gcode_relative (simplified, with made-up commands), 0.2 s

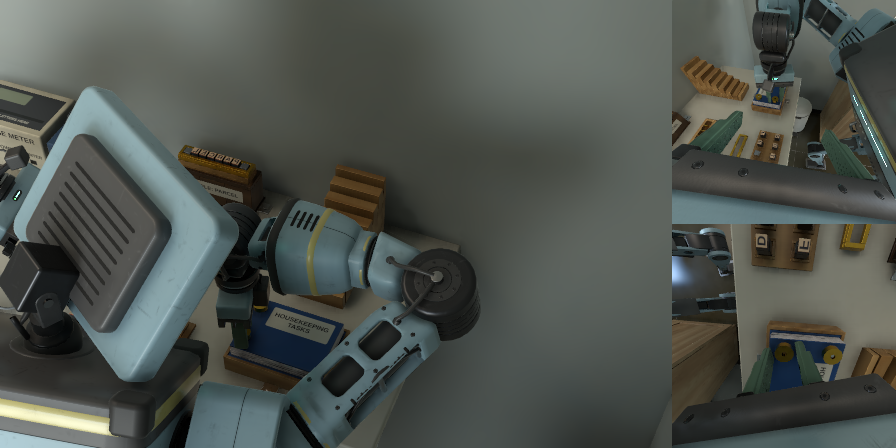R 392 -158 75, -1 -1 -100, 99 14 -1, 31. L 365 61 255, -2 -84 -54, -98 11 -14, 110. Base. Camera -530 -492 1295, 69 14 -71, 20 -98 0

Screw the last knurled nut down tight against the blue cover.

T1 G91 G1 X0.0 Y0.0 Z0.0 A0.4 B0.3 C24.1 S31.3
